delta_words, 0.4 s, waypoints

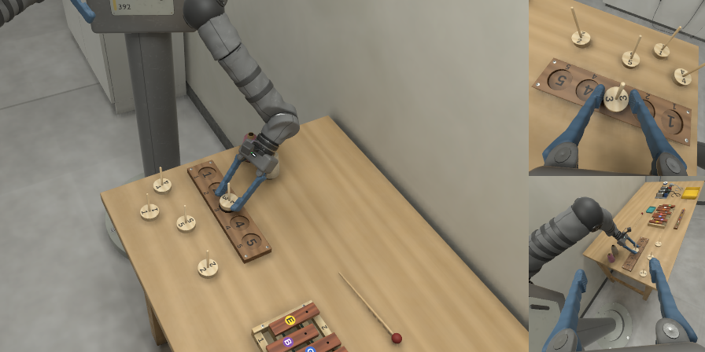R -331 704 1191, 77 56 -30, -40 6 -92, 124. L -22 1118 940, -51 73 -46, -67 0 74, 49. Camera 1165, 5 74 68, 100 -6 0

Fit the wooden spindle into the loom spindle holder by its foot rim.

R right 0 L left 2 down 8 near 1 tipaway 1 tipright 1 close 2
